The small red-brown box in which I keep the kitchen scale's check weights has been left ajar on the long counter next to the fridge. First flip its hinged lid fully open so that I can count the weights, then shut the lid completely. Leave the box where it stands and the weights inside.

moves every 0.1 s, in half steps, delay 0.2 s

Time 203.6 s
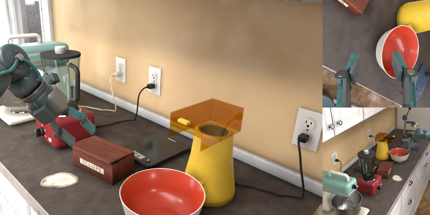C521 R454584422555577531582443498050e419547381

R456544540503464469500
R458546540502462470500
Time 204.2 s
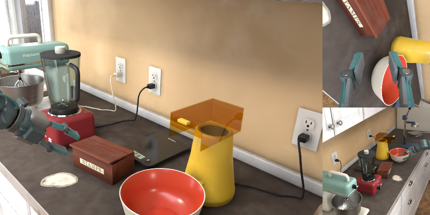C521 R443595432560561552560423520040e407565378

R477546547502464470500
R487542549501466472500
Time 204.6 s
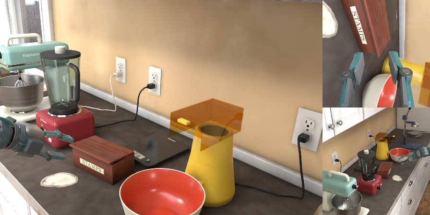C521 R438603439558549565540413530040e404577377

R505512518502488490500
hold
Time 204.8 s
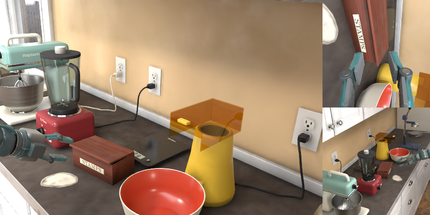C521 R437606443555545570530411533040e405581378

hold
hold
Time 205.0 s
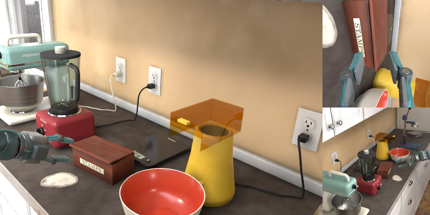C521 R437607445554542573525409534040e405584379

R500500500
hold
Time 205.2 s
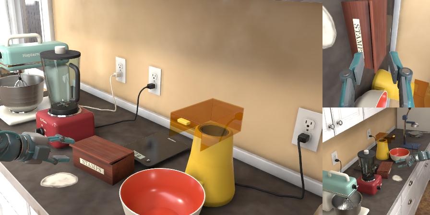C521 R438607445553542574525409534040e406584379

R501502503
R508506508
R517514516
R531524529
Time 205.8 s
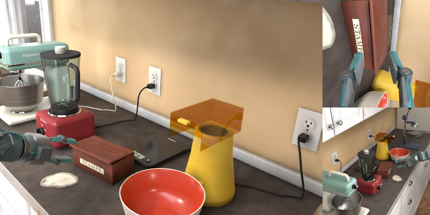C521 R439609447553542574525409534040e407585380

R545536546500500500480
R537528540
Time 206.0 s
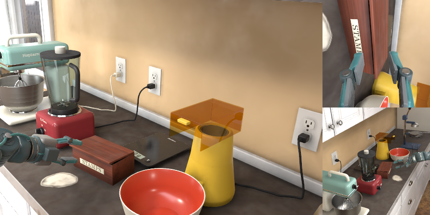C521 R443611450553542574525409534040e409587383

R526520531
R517514521
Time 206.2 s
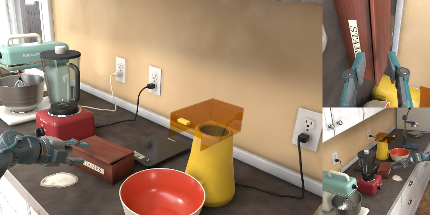C521 R447614454553542574525409534030e413590387

R510508513
R506500507
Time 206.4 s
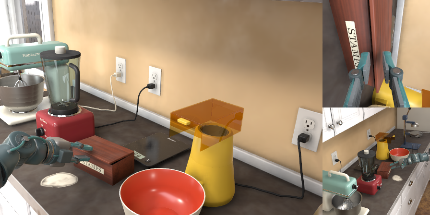C521 R449616457553542574525409534020e415591390

R503490503
R503480503494500504500
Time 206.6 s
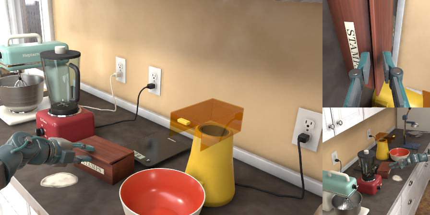C521 R449617458553542574525409534020e416592391

R503470503488500508500
R505460509481500513500
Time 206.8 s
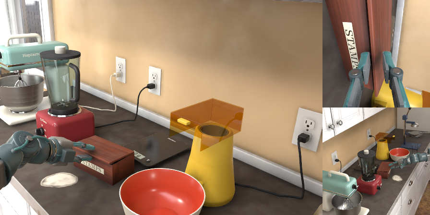C521 R450616458553542574525409534020e416592392

R510452513477500518500
R513448519471500520500
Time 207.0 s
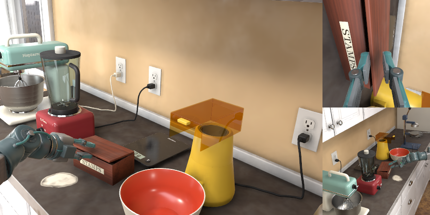C521 R450613459552546572527411537020e417589392

R518444528469500521500
R524444535467500525500
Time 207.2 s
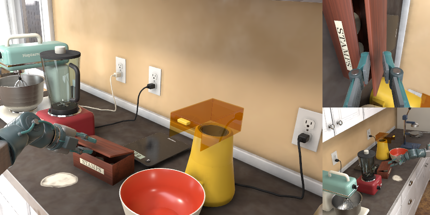C521 R451609460550553568532415543020e418582395

R530446542464500526500
R534450546464500528500
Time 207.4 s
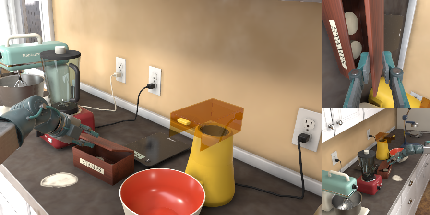C521 R452605462546562563537422551020e421574400

R535454550464498528500
R536460551464500528500
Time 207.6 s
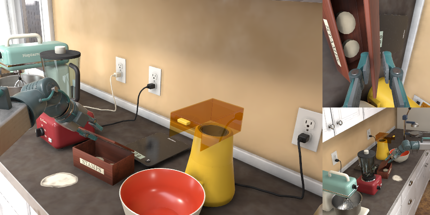C521 R455600465541572556542431558020e426565407

R538466552464500526500
R538474552464500526500
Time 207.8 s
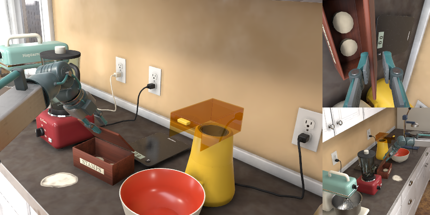C521 R458597469535580548547441565020e431557416

R538480552467500525500
R535488548468500523500
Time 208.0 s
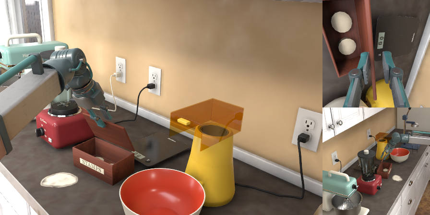C521 R461594474529587539552451571020e437551425

R533494545471500520500
R529498539475500517500
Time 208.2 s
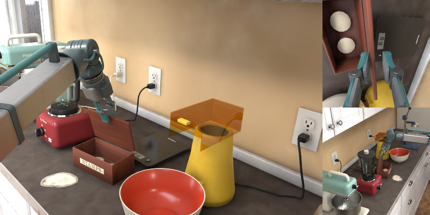C521 R464592478522593531555462575020e444546435

R523500532481500513500
R516502523486500511500
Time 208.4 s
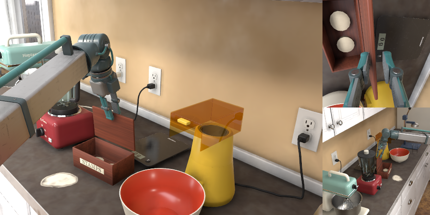C521 R467592482517596523556472578020e450543443

R511502514490500507500
R507502510494500504500
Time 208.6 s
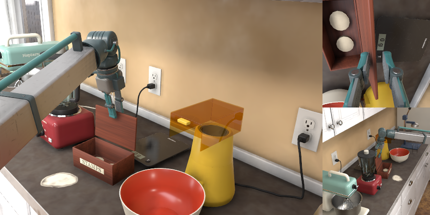C521 R468592484513598517557479579020e454542450

R504502506497500503500
R500500500
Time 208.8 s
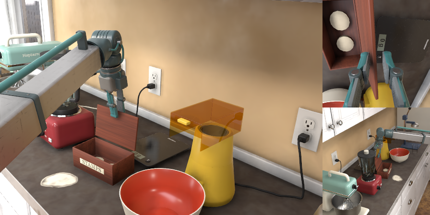C521 R469592485511598515558482580020e456541453

R496500494500500500500
hold
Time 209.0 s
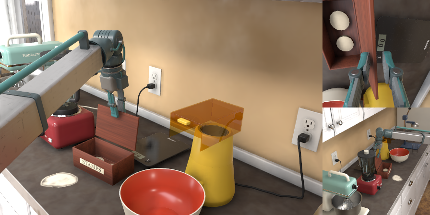C521 R470592486510599514558483580020e457541455

hold
hold
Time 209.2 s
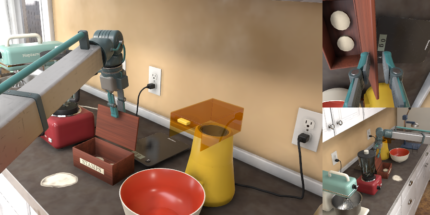C521 R469592485510599514558483580020e457541454

R500500500
hold
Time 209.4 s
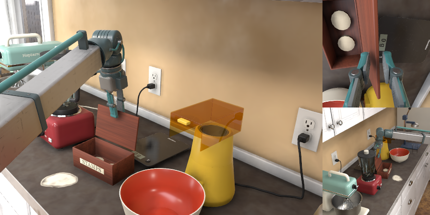C521 R469592485510599514558483580020e457541454

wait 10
R498500499
R498498495
R493498490
R488498484506500496500
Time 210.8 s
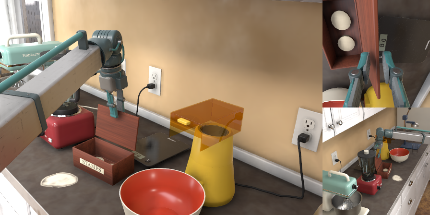C521 R469592485510599514558483580020e456541454

R482498477512500492500
R475500467519500487500
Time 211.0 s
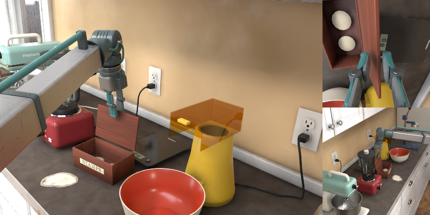C521 R469592484510599514558483580020e456541453

R472504459523500482500
R466510452527500479500
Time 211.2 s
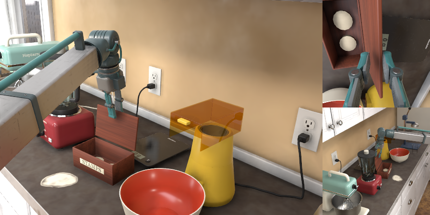C521 R467592483512598516557480579020e454541450

R463516451532500477500
R460524447535500476500
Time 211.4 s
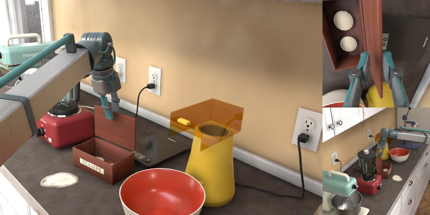C521 R465592480516596523556472578020e450543443

R461530445536500474500
R461536445536500474500
